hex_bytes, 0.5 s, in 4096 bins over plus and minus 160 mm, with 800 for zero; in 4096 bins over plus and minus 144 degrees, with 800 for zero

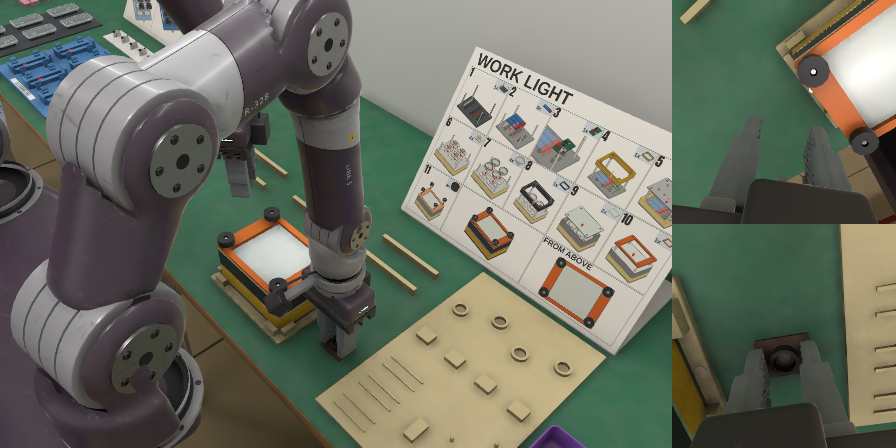R 0 724 555, 0 100 0, 67 0 -74, 26. L -143 603 762, 1 100 0, -11 0 -99, 34. Base. Camera 1543, 0 67 74, 100 0 0

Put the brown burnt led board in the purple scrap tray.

8057FA8008007FE800FFA5DD70C76780180269BA31800800800
